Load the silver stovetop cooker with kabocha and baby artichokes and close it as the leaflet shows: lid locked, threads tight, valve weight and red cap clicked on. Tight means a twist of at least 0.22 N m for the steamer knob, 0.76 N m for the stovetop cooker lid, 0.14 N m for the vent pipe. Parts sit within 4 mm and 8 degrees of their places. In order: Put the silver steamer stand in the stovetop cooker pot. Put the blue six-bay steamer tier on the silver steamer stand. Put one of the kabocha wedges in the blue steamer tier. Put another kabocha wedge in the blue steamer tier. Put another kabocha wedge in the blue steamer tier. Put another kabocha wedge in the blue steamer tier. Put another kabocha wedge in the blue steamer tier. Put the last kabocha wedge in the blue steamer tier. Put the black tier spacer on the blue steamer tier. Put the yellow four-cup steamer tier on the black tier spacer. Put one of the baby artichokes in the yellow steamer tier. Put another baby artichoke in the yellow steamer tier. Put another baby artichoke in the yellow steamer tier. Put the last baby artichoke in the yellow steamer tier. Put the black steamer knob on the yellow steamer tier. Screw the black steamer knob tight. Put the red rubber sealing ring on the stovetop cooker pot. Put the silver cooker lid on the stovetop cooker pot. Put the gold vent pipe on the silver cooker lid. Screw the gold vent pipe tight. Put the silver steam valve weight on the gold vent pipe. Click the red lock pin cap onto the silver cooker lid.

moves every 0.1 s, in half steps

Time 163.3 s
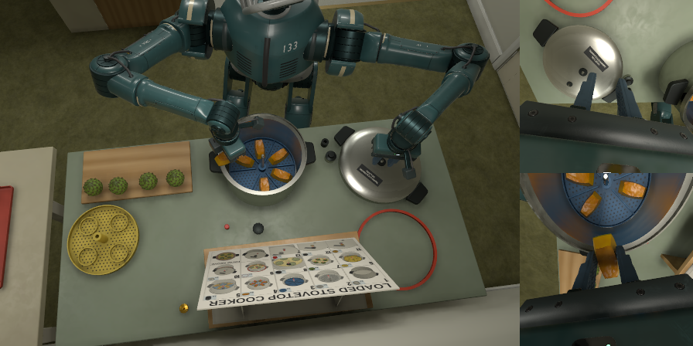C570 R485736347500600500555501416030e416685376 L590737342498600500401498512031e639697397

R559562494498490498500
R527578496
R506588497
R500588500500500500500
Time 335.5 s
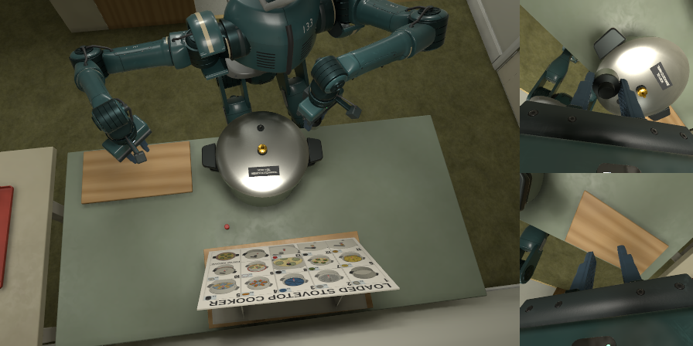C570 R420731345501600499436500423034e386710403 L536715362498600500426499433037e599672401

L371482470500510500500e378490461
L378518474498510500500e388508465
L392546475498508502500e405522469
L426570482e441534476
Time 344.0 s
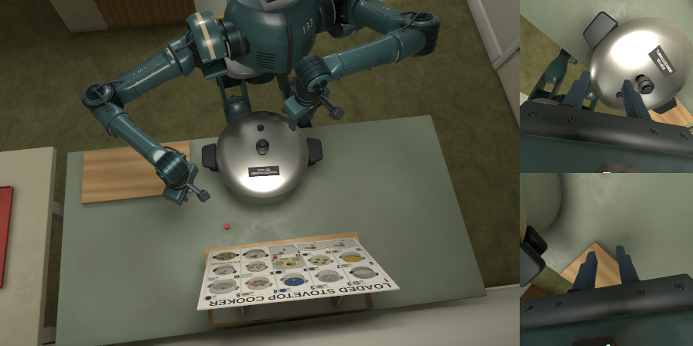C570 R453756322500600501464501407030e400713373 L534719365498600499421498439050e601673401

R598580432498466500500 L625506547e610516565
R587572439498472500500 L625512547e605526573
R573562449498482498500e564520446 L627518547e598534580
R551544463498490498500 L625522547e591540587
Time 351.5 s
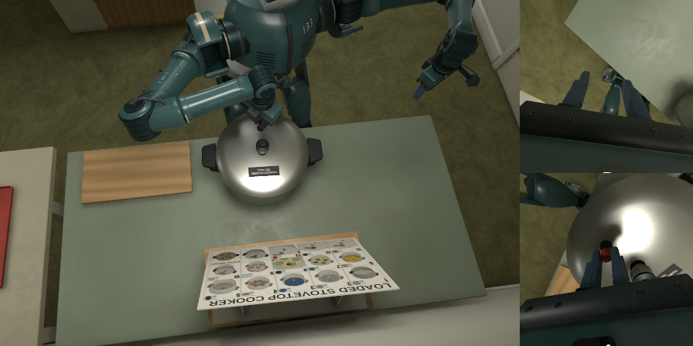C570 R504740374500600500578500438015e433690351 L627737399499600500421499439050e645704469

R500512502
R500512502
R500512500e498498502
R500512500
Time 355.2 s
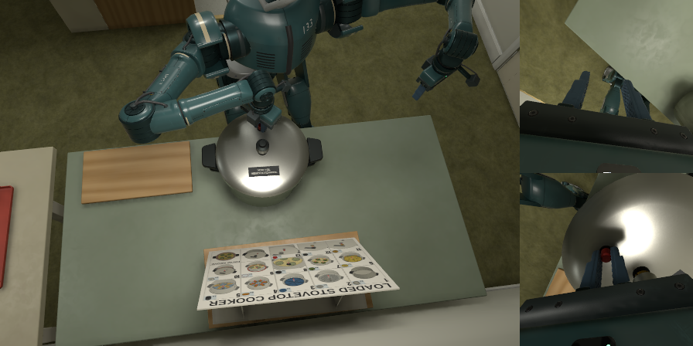C570 R504745374500600499578499438015e432692351 L627737399499600500421499439050e646704469

hold
hold
hold
hold
hold
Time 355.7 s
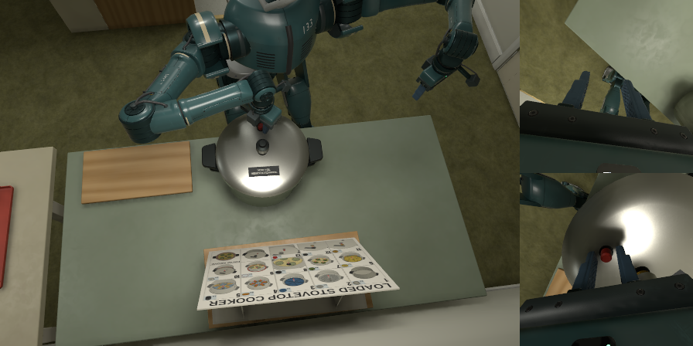C570 R504745374500600499578499438030e433692351 L627737399499600500421499439050e646704469

R498476500500500500540
R494446497
R479412489
R460392481
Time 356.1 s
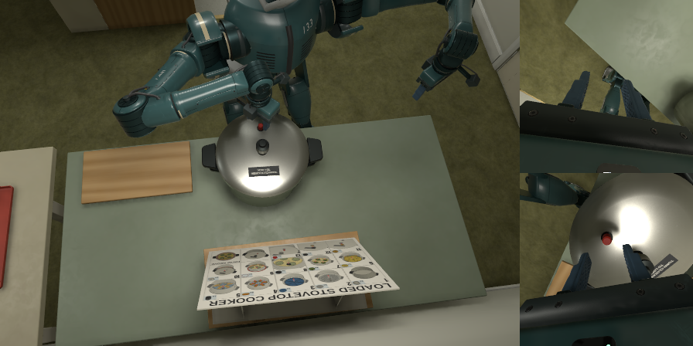C570 R501731372501600499579499438054e430689353 L627737399499600500421499439050e646704469

R432390467
R411404458e425498548
R403430455e425512548
R409452455e438520542
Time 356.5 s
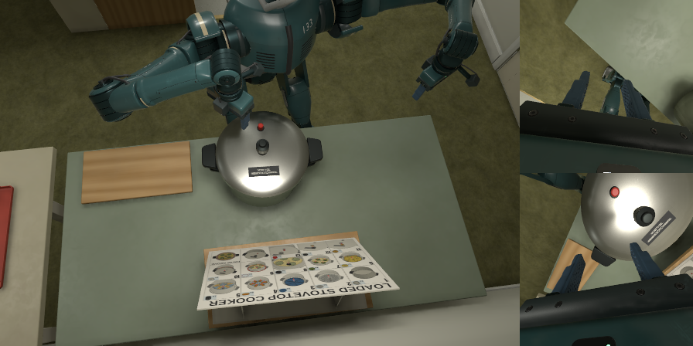C570 R483713364501600500579499438070e415688362 L627737399499600500421499439050e646704469

R432472465e458516531
R455484478e472502527
R477494489
hold
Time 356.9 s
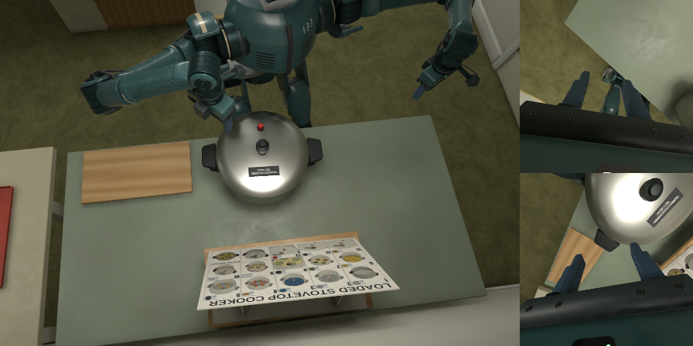C570 R475710360501600499579499438070e408690368 L627737399499600500421499439050e646704469

hold
hold
hold
hold
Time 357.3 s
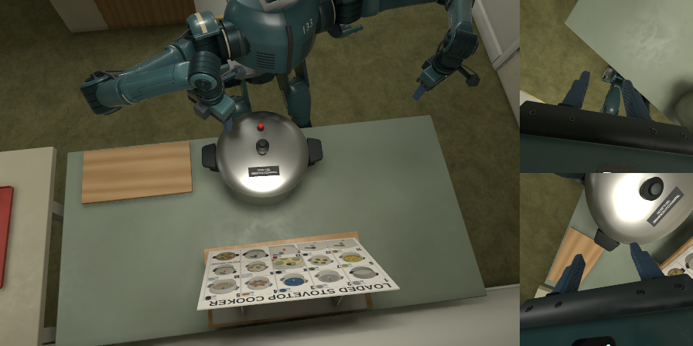C570 R475710360501600499579499438070e408690368 L627737399499600500421499439050e646704469

hold
hold
hold
hold
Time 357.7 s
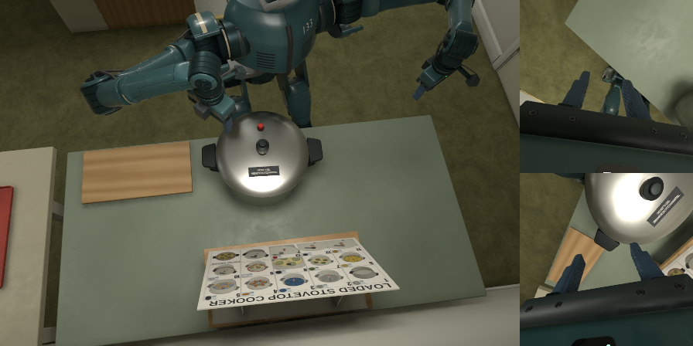C570 R475710360501600499579499438070e408690368 L627737399499600500421499439050e646704469

done
